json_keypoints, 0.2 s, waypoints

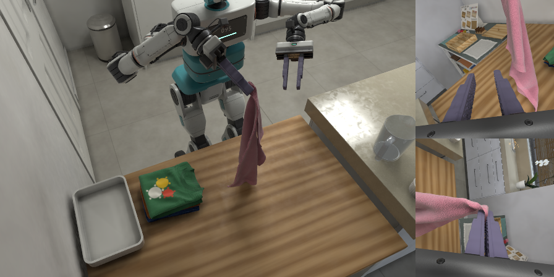R 611 -205 1306, 85 29 -44, 52 -28 81, 3. L 542 34 1161, 73 -58 -37, -67 -71 -23, 34. Base. Camera 1175 -628 1952, -56 29 -78, 48 88 -2
{"right": {"points": [509.7, -240.5, 1359.1, 605.6, -202.3, 1296.8, 617.3, -208.7, 1315.2]}, "left": {"points": [454.3, 103.4, 1205.4, 523.8, 15.2, 1155.2, 560.2, 53.3, 1167.6]}, "base": [0.0, 0.0, 0.000]}

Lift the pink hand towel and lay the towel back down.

{"right": {"points": [508.9, -235.0, 1376.3, 606.3, -203.2, 1312.9, 616.3, -206.2, 1329.9]}, "left": {"points": [452.2, 106.8, 1178.4, 520.7, 14.7, 1134.4, 556.9, 54.4, 1140.7]}}
